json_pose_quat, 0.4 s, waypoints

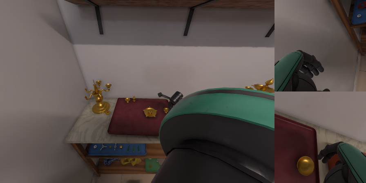R 242 -634 66, 0 0 -100, 27 -96 0, 60, tips 15 9 124, 24 85 126, 6 84 125, -10 40 67, -21 39 60. L 268 230 -13, -3 4 -100, -100 5 3, 39, tips 15 -20 124, 21 -74 125, 4 -74 126, -12 -75 122, -28 -76 109. Base. Head -46 34. Camera 71 -64 602, 57 -59 -57, -72 -70 1
{"right": {"position": [0.242, -0.634, 0.066], "rotation": [0.000, 0.990, 0.138, 0.001], "gripper": 0.060, "thumb": [0.015, 0.009, 0.124], "index": [0.024, 0.085, 0.126], "middle": [0.006, 0.084, 0.125], "ring": [-0.010, 0.040, 0.067], "little": [-0.021, 0.039, 0.060]}, "left": {"position": [0.268, 0.230, -0.013], "rotation": [0.003, -0.690, 0.723, 0.027], "gripper": 0.039, "thumb": [0.015, -0.020, 0.124], "index": [0.021, -0.074, 0.125], "middle": [0.004, -0.074, 0.126], "ring": [-0.012, -0.075, 0.122], "little": [-0.028, -0.076, 0.109]}, "base": [0.000, 0.000, 0.000], "head": [-0.799, 0.595]}

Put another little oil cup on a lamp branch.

{"right": {"position": [0.267, -0.638, 0.031], "thumb": [0.015, 0.010, 0.124], "ring": [-0.010, 0.040, 0.066]}, "left": {"thumb": [0.015, -0.019, 0.124], "middle": [0.004, -0.074, 0.125], "little": [-0.027, -0.077, 0.109]}}
